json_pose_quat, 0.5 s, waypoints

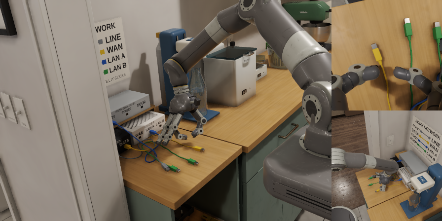R 605 -68 53, -28 16 -94, 25 96 9, 23, tips 0 -25 158, 30 125 157, 0 22 160, -30 122 159. Base. Camera -203 773 662, 68 -62 -38, -70 -71 -10
{"arm": {"position": [0.605, -0.068, 0.053], "rotation": [0.153, -0.119, -0.979, -0.065], "gripper": 0.023, "thumb": [0.000, -0.025, 0.158], "index": [0.030, 0.125, 0.157], "middle": [0.000, 0.022, 0.160], "ring": [-0.030, 0.122, 0.159]}, "base": [0.000, 0.000, 0.000]}

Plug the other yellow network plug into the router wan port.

{"arm": {"position": [0.597, -0.074, 0.050], "rotation": [0.159, -0.040, -0.985, -0.053], "index": [0.030, 0.124, 0.157], "middle": [0.000, 0.022, 0.161], "ring": [-0.030, 0.125, 0.157]}}
